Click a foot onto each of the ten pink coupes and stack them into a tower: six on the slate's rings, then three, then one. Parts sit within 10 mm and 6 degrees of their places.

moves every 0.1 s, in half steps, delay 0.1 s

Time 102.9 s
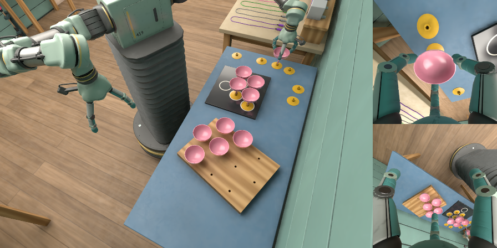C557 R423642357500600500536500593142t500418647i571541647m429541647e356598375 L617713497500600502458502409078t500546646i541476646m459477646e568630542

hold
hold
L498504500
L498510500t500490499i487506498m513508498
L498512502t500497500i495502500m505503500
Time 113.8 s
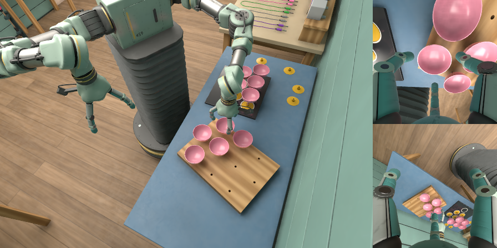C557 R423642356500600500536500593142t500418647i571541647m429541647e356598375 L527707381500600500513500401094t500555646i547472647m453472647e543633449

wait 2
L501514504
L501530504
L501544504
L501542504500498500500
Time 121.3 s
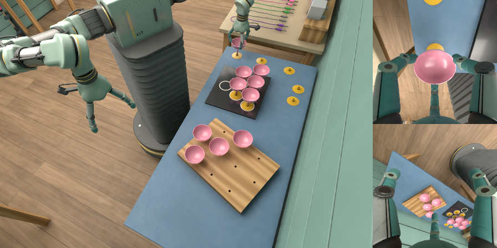C557 R423642357500600500536500593142t500418647i571541647m429541647e357598374 L561713524501600501507501400076t500546646i540477646m461477646e538631587

hold
hold
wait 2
L498502502
L498508502t500490499i487507498m513508498
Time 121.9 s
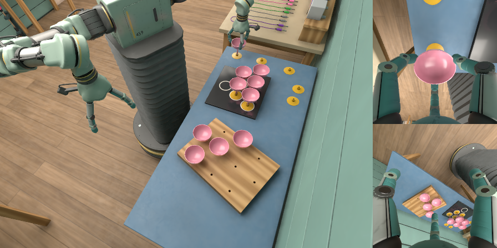C557 R423642357500600500536500593142t500418647i571541647m429541647e357598374 L561713524501600501507501400076t500546646i540477646m461477646e538631586

L498510502t500497500i495502500m504503500
L498512502t500501500i501500500m500499500
L500528500t500502500i502499500m499499500
L500550500498500502500t500503500i503499500m498498500
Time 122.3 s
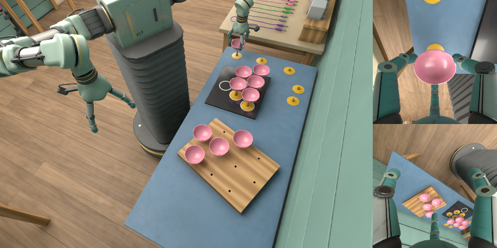C557 R423642357500600500536500593142t500418647i571541647m429541647e357598374 L561716524501600501507501400079t500548646i542476646m459476647e539632586

L500574500i502499500
L500584502m498499500e542498461
L499578504e546486458
L497564506m499500500e545486455
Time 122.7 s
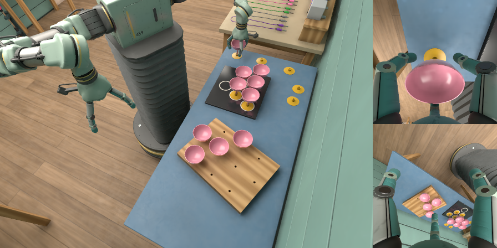C557 R423642357500600500536500593142t500418647i571541647m429541647e357598374 L562729524500600500507500400083t500550646i543475646m458475647e544631581

L497546506e533492465
L497536506t500504500i504498500m496498500e525496474
L499534508t500505500i504497500m495498500e523498476
L499530508t500504500e520496479
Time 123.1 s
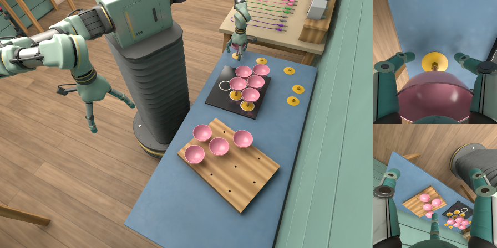C557 R422642356500600500536500593142t500418647i571541647m429541647e357598374 L561733524501600499507499400092t500554646i547473646m454473646e547630578

L497510506e510494492
L498484502t500500501i498501501
L498448502t500494501i493504501m506504501
L498414502t500491500i490506500m509505500
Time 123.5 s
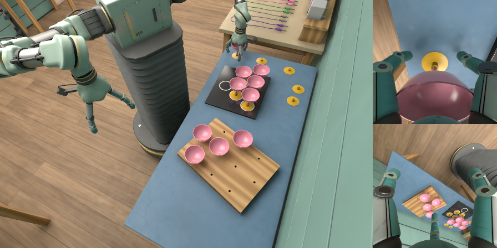C557 R423642356500600500536500593142t500418647i571541647m429541647e357598374 L561731524500600500507500400095t500555647i548472646m452472647e547628578

L498396502i492505500
L496402501t500503500i503498500m498499500
L496434501m495497500
L498464500i505497500
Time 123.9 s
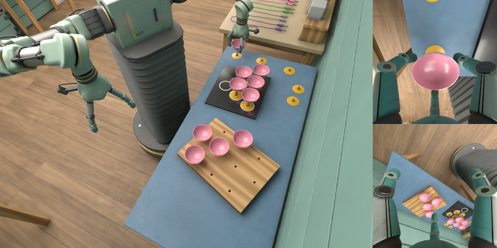C557 R423642357500600500536500593142t500418647i571541647m429541647e356598374 L561716524500600500507500400089t500553647i545474647m455474647e541625584

hold
Lt500496500i496502500m504502500
Lt500493500i495503500m505503500
Lt500496500i494503500m506503500
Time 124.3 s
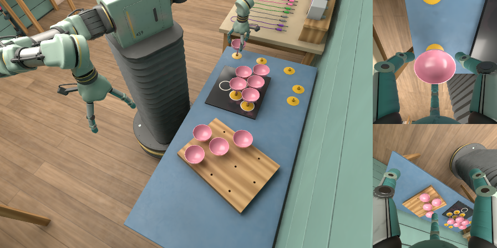C557 R423642357500600500536500593142t500418647i571541647m429541647e357598374 L562715524500600500507500400086t500551647i544474646m456474647e541624584

Lt500498500i498501500m502501500
Lt500495500i496503500m504503500
L498498502i496503500m504503500
Lt500499500i499501500m501501500
Lt500495499i492504499m508505499
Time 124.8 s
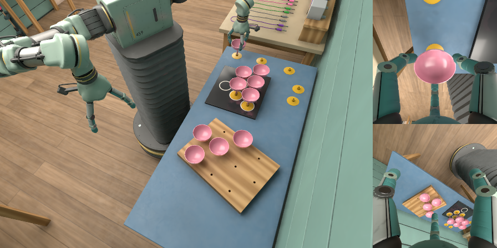C557 R423642357500600500536500593142t500418647i571541647m429541647e357598374 L561715524500600500507500400079t500548647i541476647m459476647e541624584

Lt500489498i485508497m515508497
Lt500486497i482510496m518510496
L498494500
L498474500
L497450495t500488498e491498506
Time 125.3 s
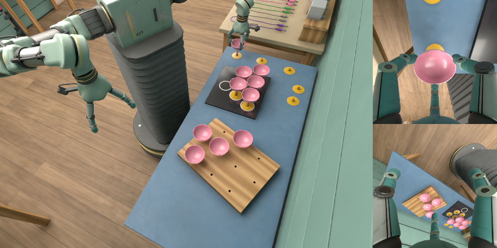C557 R423642357500600500536500593142t500418647i571541647m429541647e357598374 L561714524500600500507500400076t500546646i540477646m460477646e541624584

L487426473e498500502
L478416445
L465418416
L460424397
